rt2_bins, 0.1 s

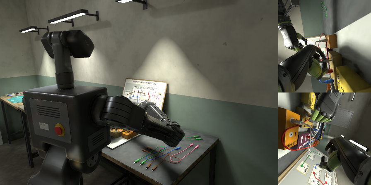R 604 35 163, 83 35 -43, -34 94 10, 12, tips 17 28 107, 17 66 107, 7 43 74, -10 41 67, -21 39 60. L 498 122 70, 72 40 -57, -56 82 -13, 0, tips 15 -35 106, 20 -56 108, 7 -45 63, -10 -43 56, -22 -42 51. Base. Camera -472 -578 564, 86 46 -21, 46 -89 -4

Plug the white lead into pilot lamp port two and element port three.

0 128 128 128 128 128 128 222 128 128 128 128 128 128 128 128 128 128 128 128 128 128 128 128 128 128 128 128 128 255 128 128 128 128 128 128 128 128 128 128 128 128 128 128 128 128 128 128
